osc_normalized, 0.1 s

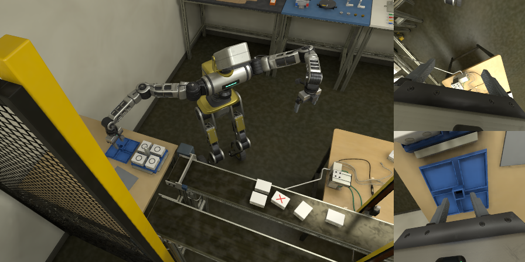R 8 -747 33, 0 0 -100, 66 -75 0, 50. L 449 280 257, 0 0 -100, 0 100 0, 110. Base. Camera 1164 -622 1456, -57 20 -80, 43 90 -8

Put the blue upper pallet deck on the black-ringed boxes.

[-0.001, 0.006, -0.049, 0.000, 0.000, 0.000, 0.09, 0.000, 0.000, 0.000, 0.000, 0.000, 0.000, -1.00, 0.000, 0.000, 0.000]
